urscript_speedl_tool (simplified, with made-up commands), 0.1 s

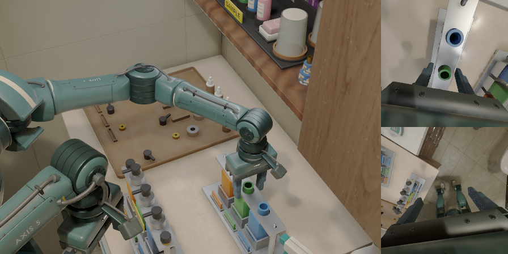R -161 710 472, 0 100 0, -39 0 -92, 110. L 124 939 801, 0 100 0, -91 0 -42, 52. Base. Camera 1063, -1 67 74, 100 2 0

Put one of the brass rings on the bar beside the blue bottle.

right: speedl(in_tool([0.000, 0.000, 0.000, 0.00, 0.00, 0.00]), a=5)
right: rq_move(0)
left: speedl(in_tool([-0.023, 0.000, -0.060, 0.00, 0.00, 0.00]), a=5)
left: rq_move(120)
set_base([0.000, 0.000, 0.00])
